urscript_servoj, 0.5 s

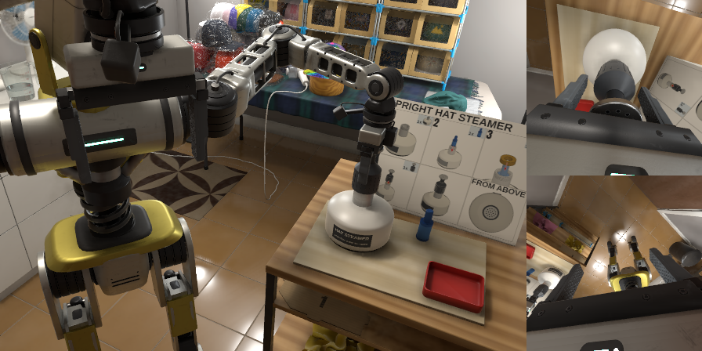R joints 143 -2 -110 53 144 -107 54, 403 24 494, 0 0 -100, 0 -100 0, 110. L joints 74 132 -78 112 100 -86 -161, 136 569 201, 0 0 -100, -62 79 0, 84. Torso joints 480. Base. Camera 824 -39 735, -76 37 -54, 42 91 3
servoj([2.4892, -0.0436, -1.9142, 0.9296, 2.5173, -1.8597, 0.9503]) # right
rq_move(0) # right
servoj([1.2926, 2.3113, -1.3685, 1.9595, 1.7438, -1.4969, -2.8161]) # left
rq_move(60) # left
set_torso([0.480])
set_base([0.000, 0.000, 0.0000])

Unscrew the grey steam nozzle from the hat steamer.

servoj([1.2933, 2.3113, -1.3763, 1.9612, 1.7397, -1.4891, -2.8158]) # left
rq_move(153) # left
set_base([0.000, 0.000, 0.0001])
